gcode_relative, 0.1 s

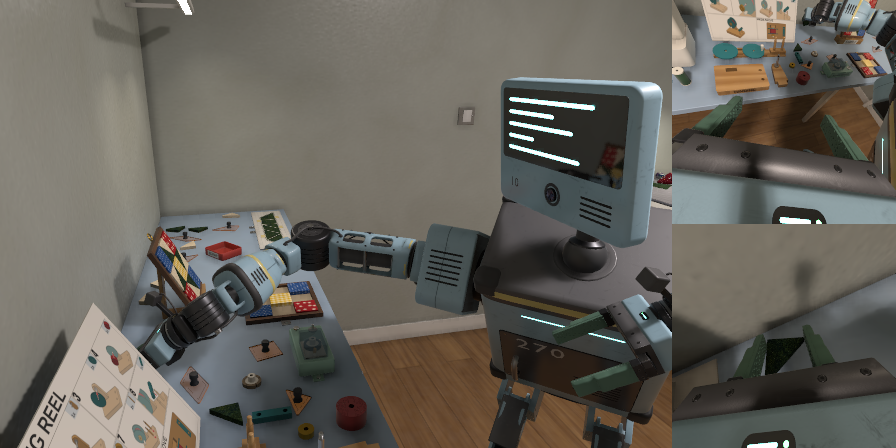R 571 -763 55, 43 -70 -57, -85 -52 -1, 51. L 392 18 248, 27 -80 -54, -94 -34 3, 110. Base. Camera 1061 41 637, -81 -50 -31, -53 85 0

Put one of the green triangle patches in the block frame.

T1 G91 G1 X-21.2 Y-0.3 Z3.8 A0.0 B-0.3 C0.9 S46.0
